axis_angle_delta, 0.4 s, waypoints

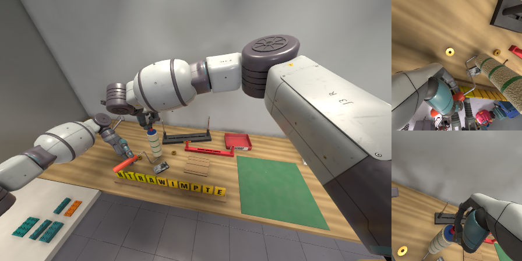R 767 144 1051, 8 -1 -100, 85 -51 8, 0, tips 24 50 131, 31 63 133, 9 55 83. L 682 258 926, -75 -66 -6, -5 -3 100, 21, tips 22 -37 153, 29 -77 155, 7 -78 154. Base. Camera 204 -11 1450, 78 -10 -62, -13 -99 0

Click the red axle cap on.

right position: 0.1 0.0 -1.9; rotation: 0.24 -0.86 0.44 0.1; gripper: 0.0; thumb: 0.2 1.1 -0.5; index: 0.0 -0.9 -0.6; middle: 0.0 0.1 -0.5
left position: 0.0 0.0 0.0; rotation: 0.57 0.82 0.02 0.2; gripper: 0.6; thumb: 0.6 -3.2 -1.2; index: 0.0 2.1 -0.7; middle: 0.0 1.2 -0.5
base: 0.0 0.0 0.0
